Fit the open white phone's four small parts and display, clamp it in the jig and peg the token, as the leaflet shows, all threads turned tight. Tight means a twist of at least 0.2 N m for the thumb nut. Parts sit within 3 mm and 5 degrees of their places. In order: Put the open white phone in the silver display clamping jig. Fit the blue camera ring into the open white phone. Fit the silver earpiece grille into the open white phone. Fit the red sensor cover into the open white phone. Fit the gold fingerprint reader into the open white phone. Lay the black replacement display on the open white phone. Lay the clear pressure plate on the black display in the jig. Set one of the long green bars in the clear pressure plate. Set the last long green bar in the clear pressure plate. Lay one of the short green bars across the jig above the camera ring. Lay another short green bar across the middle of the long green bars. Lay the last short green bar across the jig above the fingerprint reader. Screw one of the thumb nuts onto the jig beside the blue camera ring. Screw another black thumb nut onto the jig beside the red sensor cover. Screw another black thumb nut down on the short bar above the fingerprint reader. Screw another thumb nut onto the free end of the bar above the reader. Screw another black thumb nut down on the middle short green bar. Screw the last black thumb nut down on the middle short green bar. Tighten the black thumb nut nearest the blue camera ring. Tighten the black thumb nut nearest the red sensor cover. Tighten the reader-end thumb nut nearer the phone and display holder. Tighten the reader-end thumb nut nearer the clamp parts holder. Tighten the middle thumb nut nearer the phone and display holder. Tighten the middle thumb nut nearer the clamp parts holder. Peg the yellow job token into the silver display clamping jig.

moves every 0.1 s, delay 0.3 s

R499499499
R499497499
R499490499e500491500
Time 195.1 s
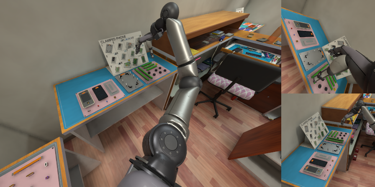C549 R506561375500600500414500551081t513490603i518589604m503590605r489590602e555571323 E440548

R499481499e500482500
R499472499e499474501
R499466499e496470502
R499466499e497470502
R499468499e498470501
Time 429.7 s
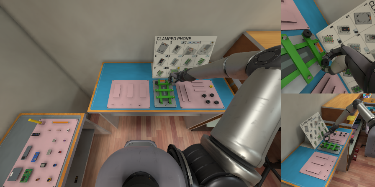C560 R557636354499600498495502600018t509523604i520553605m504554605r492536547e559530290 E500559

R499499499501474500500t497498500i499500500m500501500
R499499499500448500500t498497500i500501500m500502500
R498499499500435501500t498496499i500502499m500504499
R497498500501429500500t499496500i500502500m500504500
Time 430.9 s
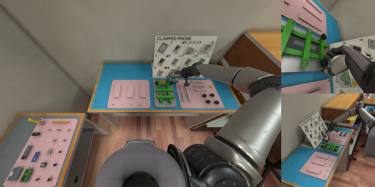C560 R558636355501600500406501533029t511518604i520559605m505559605r492534552e589559284 E500559

R498498498500472501500t501504499i499498500m500499500
Rt501510498i499496499m500498499r500500498
Rt501515496i499493498m500496498
Rt501515496i499492498m500494497r500500497
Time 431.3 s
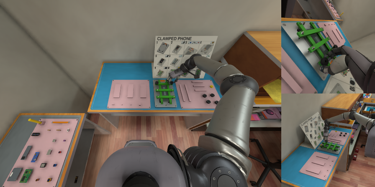C560 R558636354500600500403500475026t512518605i520557605m505555605r492534556e579567294 E500559

Rt502514496i499492498m500493497
R499499499500512500500i499491498m500493498r500500498
R500499499500533500500t502514496r500500498
R500498499500554500500r500500498
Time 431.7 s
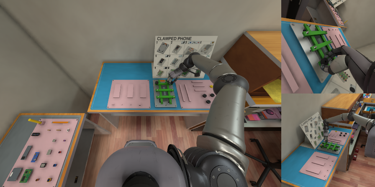C560 R558636354500600500405500470018t512524604i520555605m505554604r492534553e578567295 E500559

R500498498500566500500r500500498
R499499498500571500500
R498499499501572501500r500501498
R497499499501572501500
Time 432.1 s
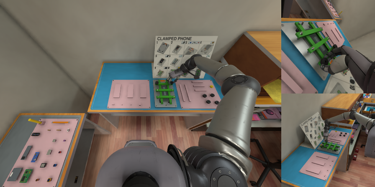C560 R558636354501600500400501506018t513524604i520555605m505554605r492534551e587561287 E500559

R496499498501572502500
R498499498500572501500t503515496r500501499
R500499499500573500500
R501498499500572498500t507516496i499495499r500501499
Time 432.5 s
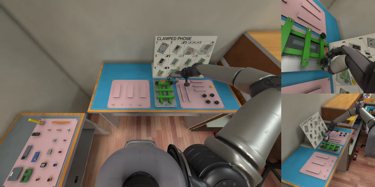C559 R557636355501600499435501576018t511523604i520554605m505554605r492535549e586546282 E500559

R502499498501569497500
R501498499501554498500t505510498i499496499m500495499
R500499499501517499500t499502499i500497499m500499499
R499499500501479500500t496498500i500499499m500501500
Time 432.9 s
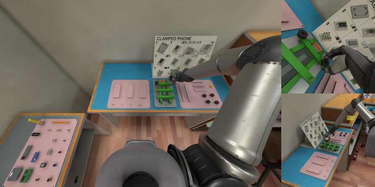C560 R558636354499600498518502598018t511524604i520555606m505554605r492536547e551529292 E500559

R499499499500450500500t497497500i500501500m500502500
R498499499501436501500t498496500i500502500m500503500
R496498500501430501500i500502500m500503500
R497498500502428500500m500502499e610565464
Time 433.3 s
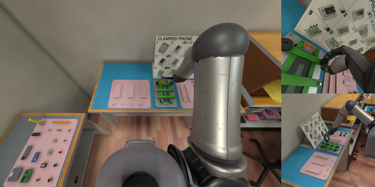C560 R558636354500600499525501597021t510522604i520556605m505555605r492536547e552529291 E500559

R503497501502428499500
R507497500502428499500t501499500i500502500m500501500r500499504
R508497500502428500500t501500500
R505498499501428501500t503501500i500496500m500498501r500498507
